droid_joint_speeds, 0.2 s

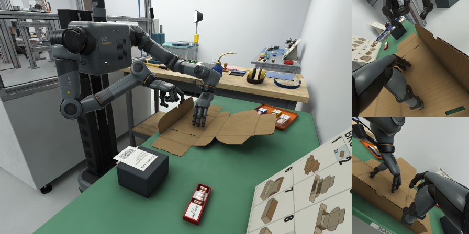R joints 6 18 -41 126 -20 -75 45, 518 -63 928, 36 4 -93, 93 5 36, 37, tips 17 10 114, 27 83 116, 6 44 75, -13 40 67. L joints 47 31 -42 79 80 -68 -46, 614 42 837, 2 -2 -100, -10 99 -3, 96, tips 17 10 122, 29 -106 123, 6 -107 124, -18 -107 121. Torso joints 639. Base. Camera 908 -786 1275, -41 79 -44, 88 47 3

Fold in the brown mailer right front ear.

[-0.24, 0.63, 0.45, 0.54, 1.10, 0.70, -0.68, 0.57, 0.002, -0.018, 0.026, 0.000, 0.019, 0.022, 0.000, 0.000, 0.000, 0.000, 0.000, 0.000, 0.00, 0.00, 0.00, -0.01, 0.00, 0.00, -0.01, 0.10, 0.000, 0.000, 0.000, 0.000, 0.000, 0.000, 0.000, 0.000, 0.000, 0.000, 0.000, 0.000, 0.000, 0.000, 0.000, 0.00]
